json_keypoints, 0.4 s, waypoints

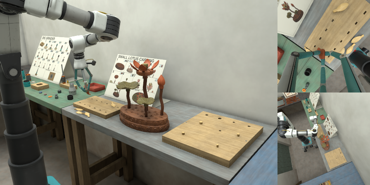R 430 99 96, 9 3 -100, -98 -18 -10, 6, tips 0 -20 198, 4 -1 199, -4 -2 199. Base. Camera -303 -1208 543, 63 71 -31, 74 -68 -4
{"arm": {"points": [419.5, 95.6, 215.1, 443.1, 101.7, 96.9, 417.8, 97.1, 94.5], "thumb": [0.0, -20.0, 197.7], "index": [3.9, -1.3, 199.2], "middle": [-3.6, -1.5, 199.2]}, "base": [0.0, 0.0, 0.000]}

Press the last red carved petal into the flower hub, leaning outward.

{"arm": {"points": [448.0, -64.0, 314.0, 471.3, -33.6, 198.7, 433.7, -24.1, 200.1], "thumb": [0.0, -11.4, 195.4], "index": [-15.1, -9.2, 191.0], "middle": [16.4, -9.4, 190.2]}}
